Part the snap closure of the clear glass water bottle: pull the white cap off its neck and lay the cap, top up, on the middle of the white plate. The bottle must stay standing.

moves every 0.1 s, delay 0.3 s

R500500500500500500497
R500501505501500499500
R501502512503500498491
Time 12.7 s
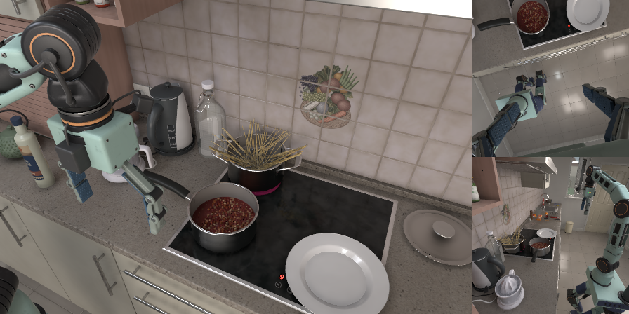C539 R449608345499600500588500453138e372580344

R502503522505500497500
R503504531507501496490
R502505540510501495500
R502505547511500494488
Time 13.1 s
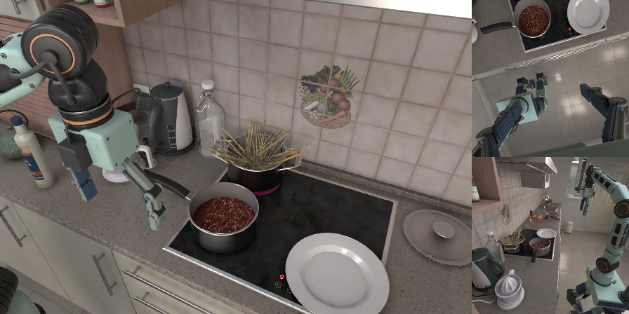C539 R450609349501600503588500453129e371580344

R503506550512501494500
R503506552512501494488
R502506551512501493500
R502506551511501493488
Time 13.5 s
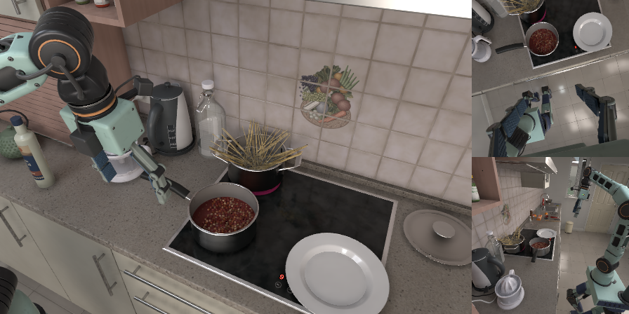C539 R451611367509598516588500452112e366580344

R502506552511500494500
R503506552511500494488
R502506551511501494500
R502506552510501494488
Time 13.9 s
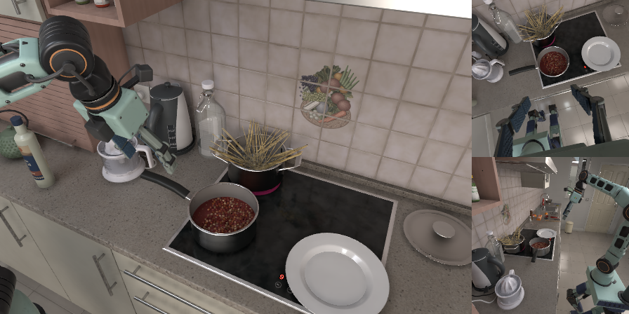C539 R453614387518594530587499450097e361580343

R502507553510500495500
R503507553510500495495
R503506552509501495500
R502506551508501495500
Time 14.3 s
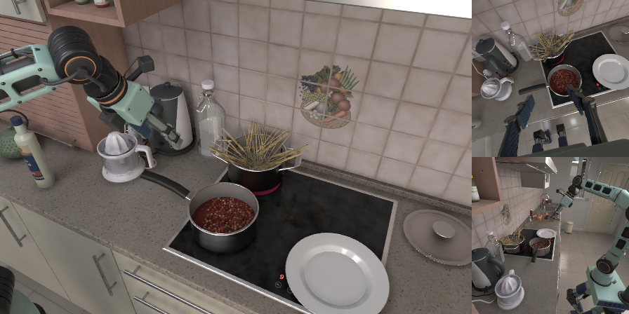C539 R454617412527586544586499449077e359580343

R503507552508500495500
R503507552508500495500
R503507551507501496500
R503506552507501496500
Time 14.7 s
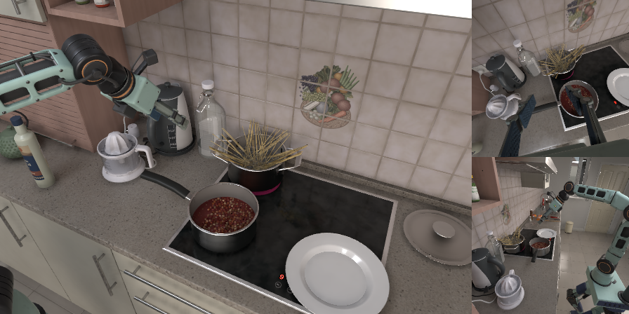C539 R456620435533578554585500448074e362580345

R504506552507500496500
R505506552506500496500
R506507552506500496500
R506506551506500497500
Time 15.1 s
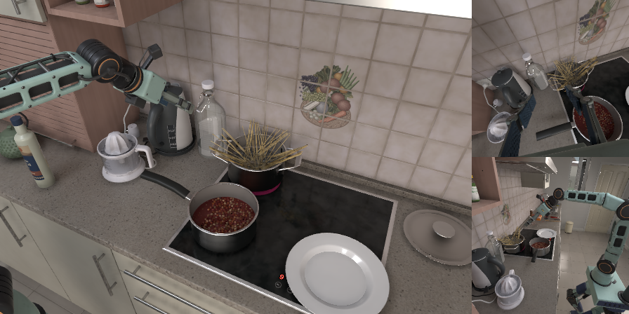C539 R457623458538570561585500447074e369580350

R507506551505500497500
R508507552504501497500
R509506549503501498500e525515532
R510505542503500498500
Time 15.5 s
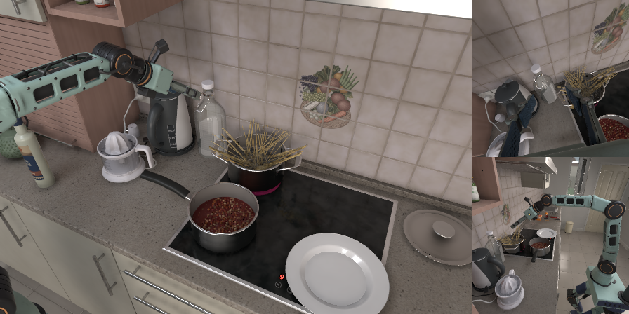C539 R460626477541564565585500447074e380583359

R511504533
R509503528
R509503522501500499500
R509502515
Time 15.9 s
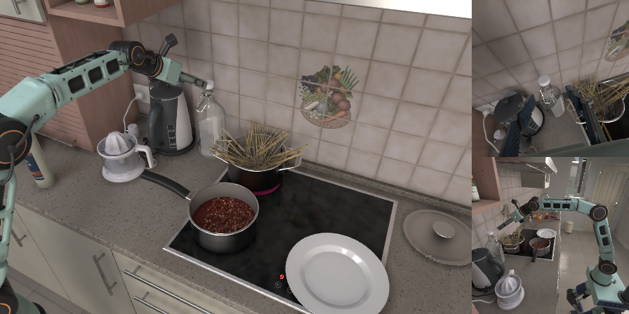C539 R464629499543560568585500447074e391589373

R505501509
hold
hold
hold
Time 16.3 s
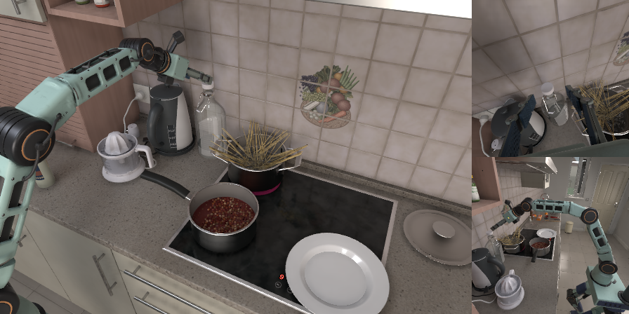C539 R467630508543560568585500447074e396595382

R501501501
R501505508
R502510516
R505516522
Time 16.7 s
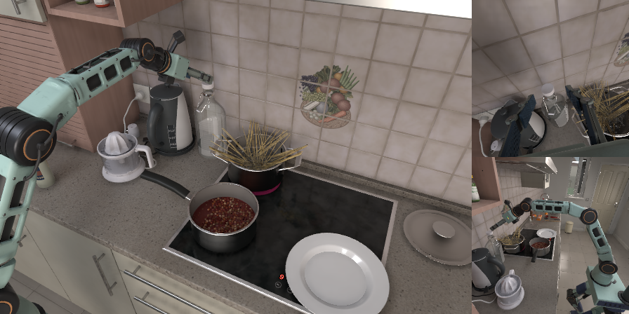C539 R468630508543559568585500447074e397595383

R507519525501500500491
R509518523
R509514519501500499484
R507510513
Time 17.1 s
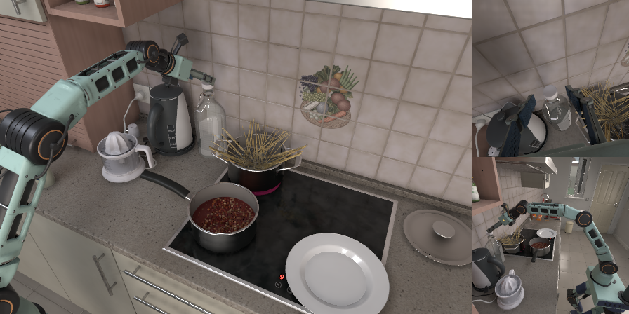C539 R470635516543559568585500447074e399599388

R504507508500500500500
R502503504
hold
hold
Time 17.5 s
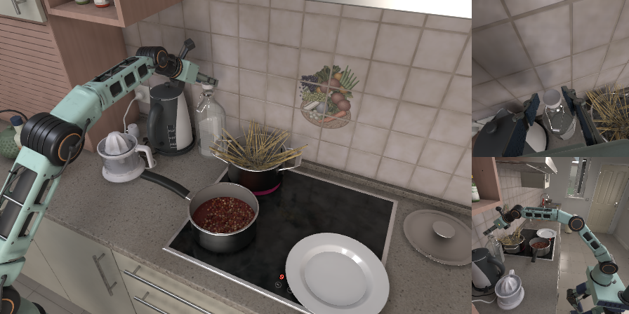C539 R473641523543559568585500447056e403607396

R500500499500500500474
hold
hold
hold
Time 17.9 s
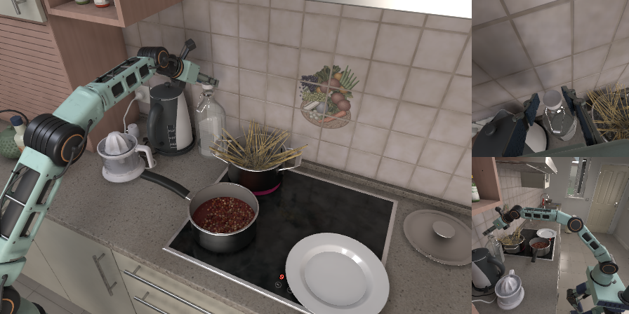C539 R473641524543559568585500447056e403609398

hold
hold
hold
hold
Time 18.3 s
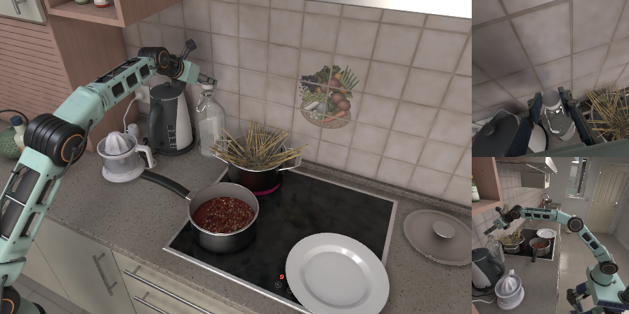C539 R474642523543559568585500447040e403608397

R500498501
R500495501
R499491500
R499488499
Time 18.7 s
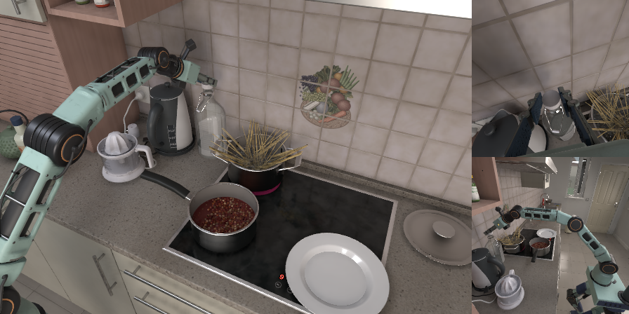C539 R474642523543559568585500447040e403608397

R500488500
R500488501
R500488500
R500490499
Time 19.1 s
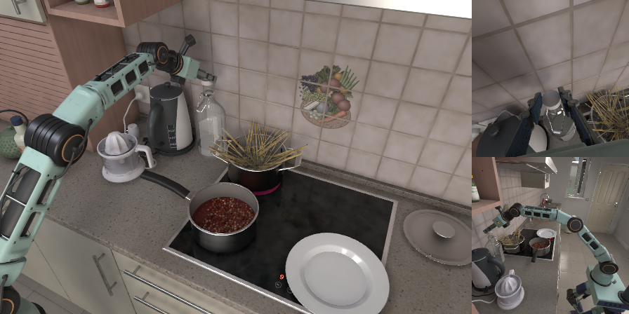C539 R473638523543559568585500447040e403609398

R500494500
hold
hold
hold
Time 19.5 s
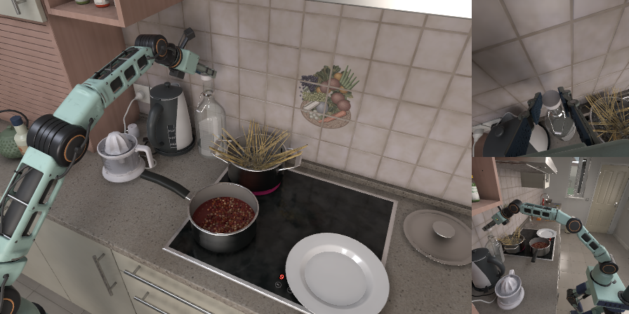C539 R473633523543559568585500447040e403610399

R500499491500501500500
R500499482500502500500
R500499472500503500500
R501501464500505500500
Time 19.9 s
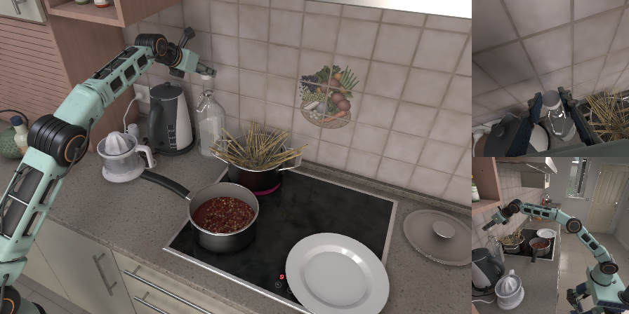C539 R473633523543559568585500447040e403610399

R503502455500506500500
R506501448499506501500
R510503446499506501500
R514506448499507501500
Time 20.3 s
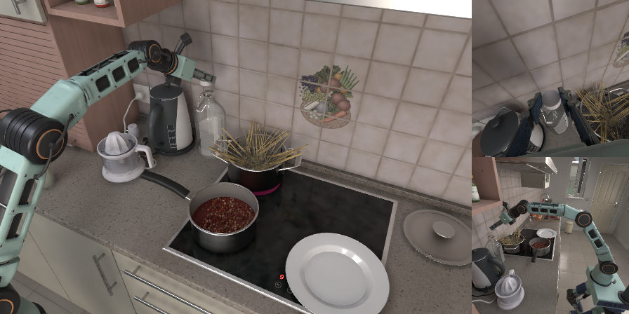C539 R473633513547558567582500443040e399599388

R516507449499507501500
R518508449499507500500
R521509450499507500500
R523509451499507501500
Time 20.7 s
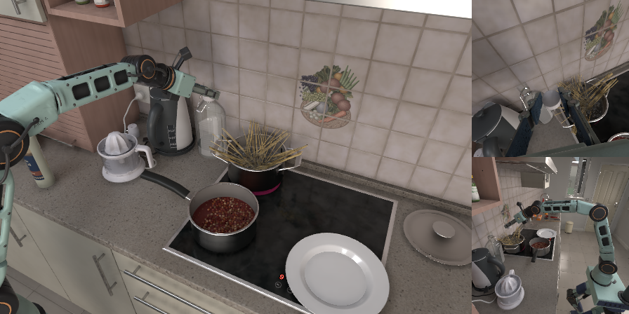C539 R477634490553558562576500435040e391589373

R524510453499507501500
R526512454499507500500
R528512456500506500500
R529513456500507500500
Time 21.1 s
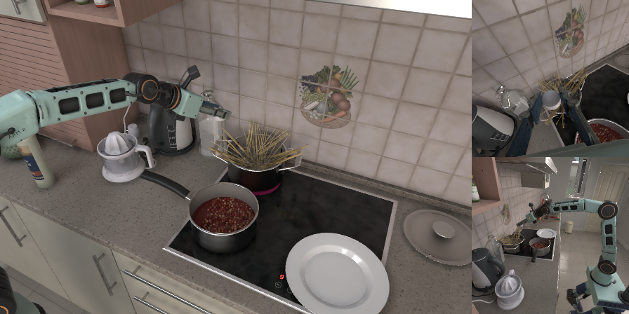C539 R486638465559558555568500427040e386584362

R530513456499507500500
R531514458499507500500
R532516459500507500500
R533517459500507500500
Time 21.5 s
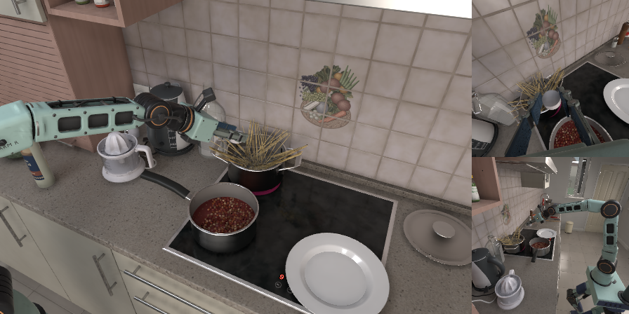C539 R498644445565558549560500420040e385583357

R533517460500507500500
R535518461500507500500
R535519463500507500500
R534520464500507500500
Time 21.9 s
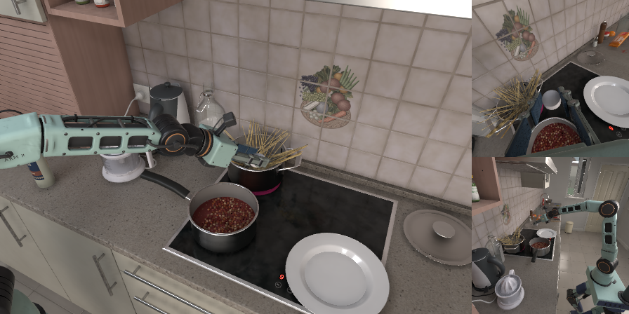C539 R512650426569559542552500415040e389584355

R535521464500507500500
R535522465499507499500
R536525466499507499500
R535526468500507500500
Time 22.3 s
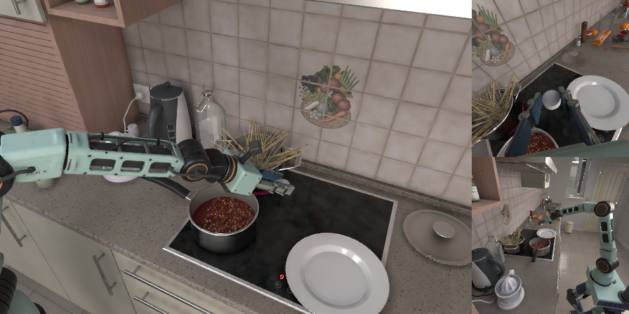C539 R526659410573559535543500410040e398587353

R534527469500507500500
R534530470500506499500
R533533472500507499500
R531535474500507500500
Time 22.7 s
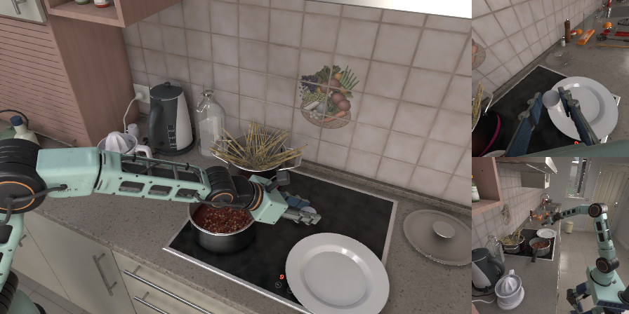C539 R542670395576559527533500406040e410592352

R525534482500506500500
R520534485500505499500
R513530490500504499500
R507525494500504499500
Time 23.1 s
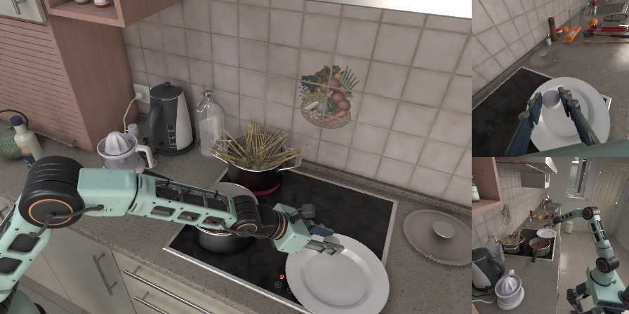C539 R555685383578559519524500403040e422601351

R504520498500503500500
R502515500500502500500
R501507499
hold
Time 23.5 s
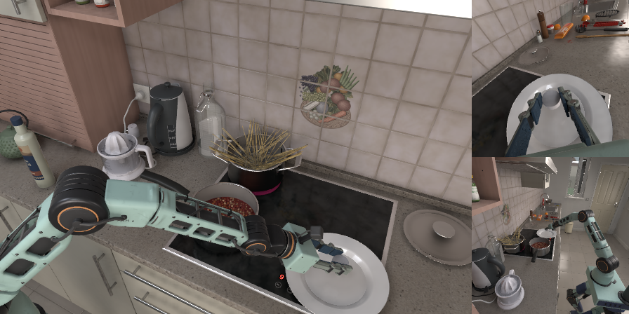C539 R560697379580558515518500402040e430609354

R499500500
hold
R500501500
R499504502
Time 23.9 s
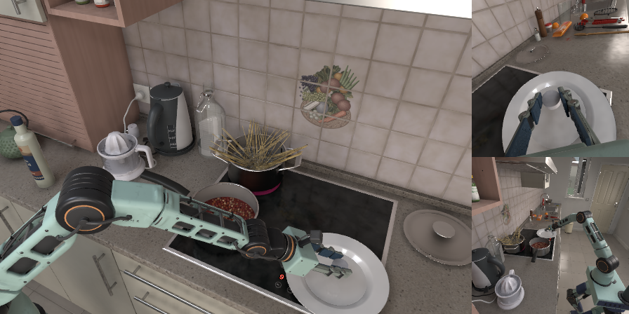C539 R561700378580558514517500401040e432611356

R498509503
R498513503
R498515502
R498516501
R499514501
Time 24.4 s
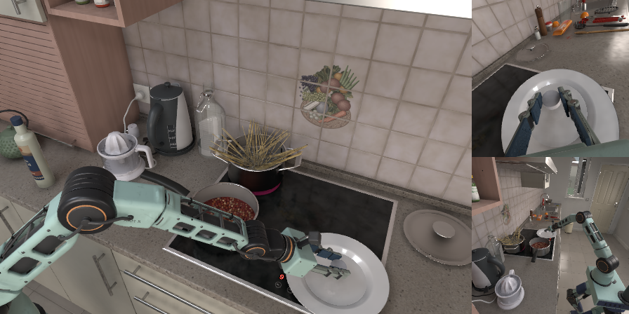C539 R560703379580558514517500401040e432612356

R499513501
R500510501
R500506500
R500504499
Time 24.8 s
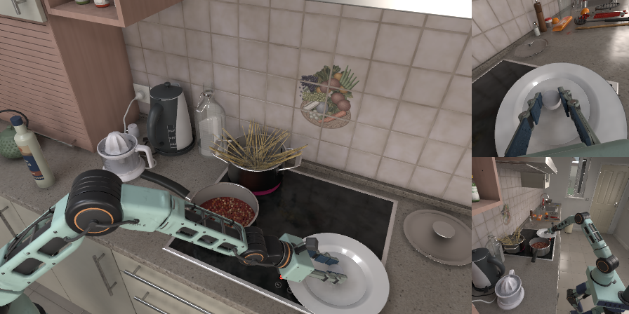C539 R559709380580559514517500401040e434614357

hold
hold
R500500500500500500500
hold
hold
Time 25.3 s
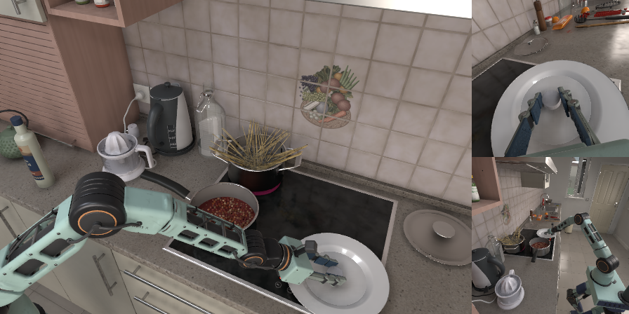C539 R559711380580558514517500401040e435616357

hold
R500500500500500500525
hold
hold
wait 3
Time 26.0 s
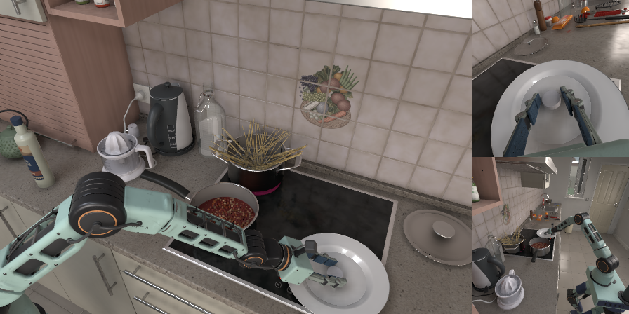C539 R559711380580558514517500401056e435616357

R500498500500500500514
R498494499500500501500
R494486499500500501540
R490476498500500500540
R485468497500500500540
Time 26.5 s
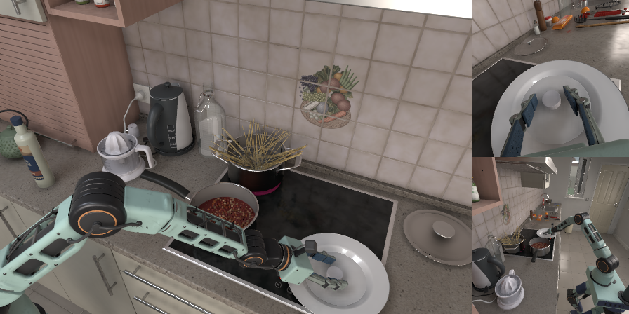C539 R559711380580558514517500401066e435616357

R480461495500500500538
R476459495
R477464496
R481473496
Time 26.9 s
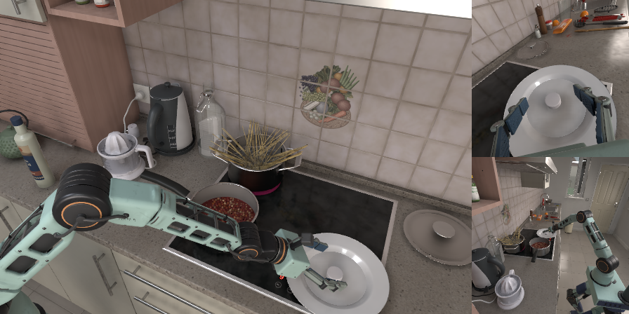C539 R555701379580558514517500401114e429608356

R487481497
R491488499
R496496500
hold
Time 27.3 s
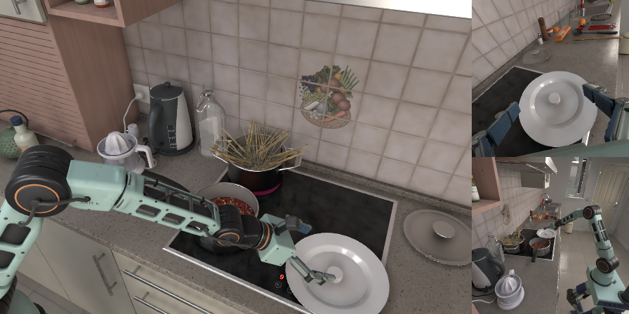C539 R546686377580558514517500401138e416597354

hold
hold
hold
hold
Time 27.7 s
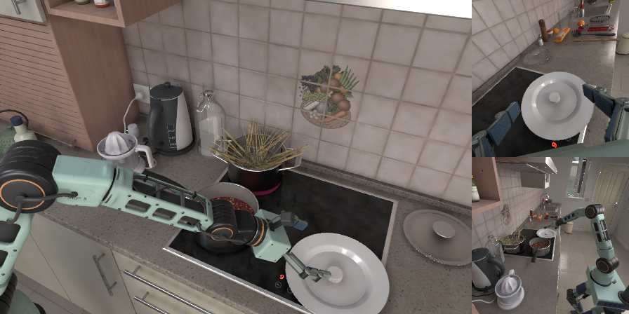C539 R543683377580559514517500402138e413595354

hold
hold
hold
hold
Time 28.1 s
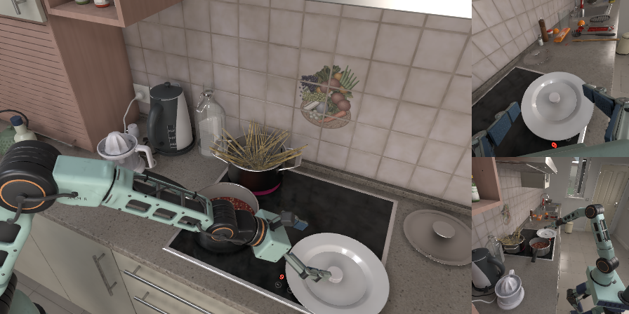C539 R543683377580559514517500402138e413595354

hold
hold
hold
hold
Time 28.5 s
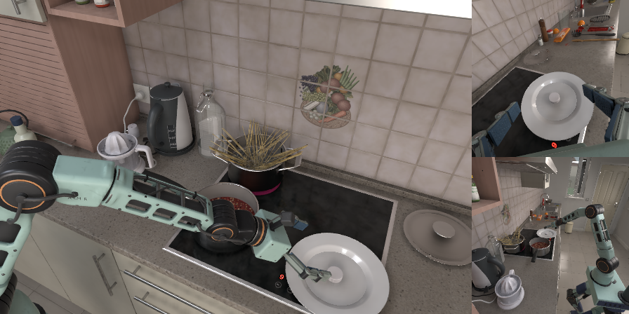C539 R543683377580559514517500402138e413595354

done
